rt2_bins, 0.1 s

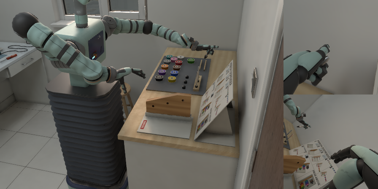R 398 -303 339, 35 35 -87, 61 61 50, 81, tips 13 -10 103, 18 89 104, 3 90 105. L 690 309 231, 58 -61 -54, -77 -63 -12, 0, tips 46 -84 65, 19 -40 49, 4 -39 49. Base. Camera 740 -1250 875, -27 82 -51, 96 28 -5

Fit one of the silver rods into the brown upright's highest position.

0 128 128 128 128 128 128 0 128 128 128 128 128 128 128 128 128 132 122 133 142 133 130 255 128 128 128 128 128 127 128 127 125 128 128 128
